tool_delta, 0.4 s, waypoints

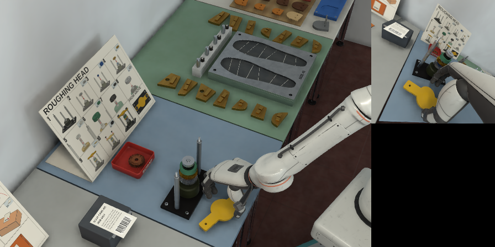R 117 1289 867, 0 100 0, -69 0 72, 84, tips 21 14 177, 34 119 178, 9 119 178, -14 57 94, -30 56 84. Base. Camera 1350, 0 73 68, 100 0 0

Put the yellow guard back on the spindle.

R501500528500500500501t500500500i500499500m500499500r500500500l500500500 B500500500
